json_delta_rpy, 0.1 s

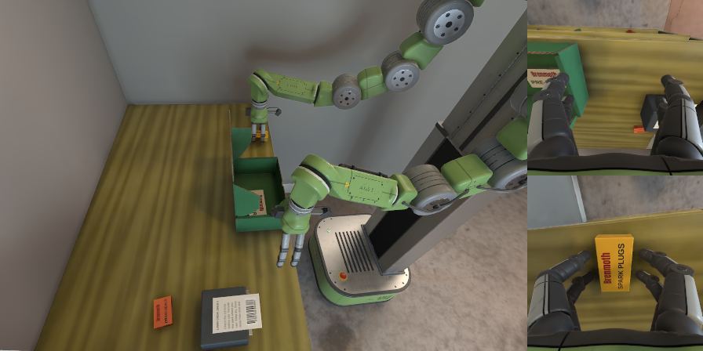R 554 -335 797, 0 0 -100, 8 100 0, 66, tips 18 -41 147, 18 41 147, -18 41 147, -18 -41 146. L 547 209 904, 14 0 -99, 0 100 0, 126, tips 19 74 147, 18 -74 147, -18 -74 147, -18 74 147. Base. Camera 679 528 1546, -13 -64 -76, -99 12 7

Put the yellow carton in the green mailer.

{"right": {"grip": 0.49, "thumb": {"thumb_x": 0.0, "thumb_y": 3.8, "thumb_z": 0.0}, "index": {"index_x": 0.0, "index_y": -4.6, "index_z": 0.3}, "middle": {"middle_x": 0.0, "middle_y": -4.2, "middle_z": 0.1}, "ring": {"ring_x": 0.0, "ring_y": 4.4, "ring_z": 0.0}}, "left": {"position": {"x": -0.3, "y": 0.2, "z": 0.1}}}
